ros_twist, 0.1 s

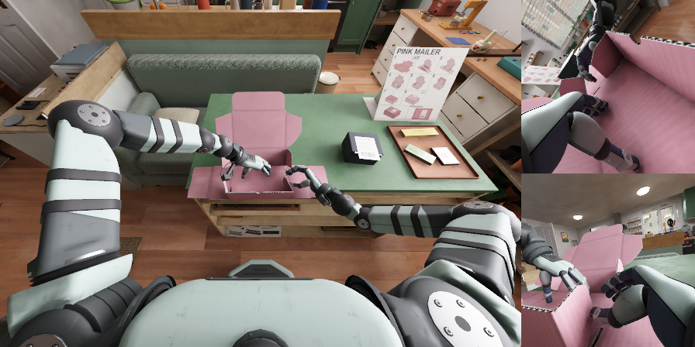R 457 -108 887, 17 91 -38, 95 -5 30, 27, tips 12 19 104, 17 59 106, 3 59 106, -10 60 102. L 485 17 863, 3 -3 -100, -12 99 -3, 81, tips 13 10 103, 17 -89 104, 4 -89 105, -10 -90 102. Base. Head 0 57. Camera 120 -1 1442, 54 0 -84, 0 -100 0

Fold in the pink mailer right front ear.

right_twist: {linear: {x: -0.071, y: 0.114, z: -0.012}, angular: {x: -0.10, y: 0.26, z: 0.45}}
right_gripper: {position: 0.027}
right_thumb: {thumb_x: 0.000, thumb_y: 0.000, thumb_z: 0.000}
right_index: {index_x: 0.000, index_y: 0.000, index_z: 0.000}
right_middle: {middle_x: 0.000, middle_y: 0.000, middle_z: 0.000}
right_ring: {ring_x: 0.000, ring_y: 0.000, ring_z: 0.000}
left_twist: {linear: {x: 0.000, y: 0.000, z: 0.000}, angular: {x: 0.00, y: 0.00, z: 0.00}}
left_gripper: {position: 0.072}
left_thumb: {thumb_x: 0.000, thumb_y: 0.000, thumb_z: 0.000}
left_index: {index_x: 0.000, index_y: 0.000, index_z: 0.000}
left_middle: {middle_x: 0.000, middle_y: 0.000, middle_z: 0.000}
left_ring: {ring_x: 0.000, ring_y: 0.000, ring_z: 0.000}
cmd_vel: {linear: {x: 0.000, y: 0.000}, angular: {z: 0.00}}
head: {pan: 0.00, tilt: 0.00}
